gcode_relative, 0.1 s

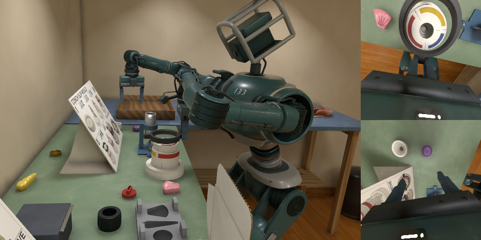R 391 -457 169, 0 1 -100, -100 1 0, 82. L 293 -6 141, 0 -1 -100, -21 -98 1, 15. Base. Camera 670 922 482, -35 -90 -27, -94 35 5

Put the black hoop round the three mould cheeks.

T1 G91 G1 X11.1 Y-13.6 Z-16.6
T2 G91 G1 X0.0 Y0.0 Z0.0 A0.0 B0.0 C0.0 S0.4
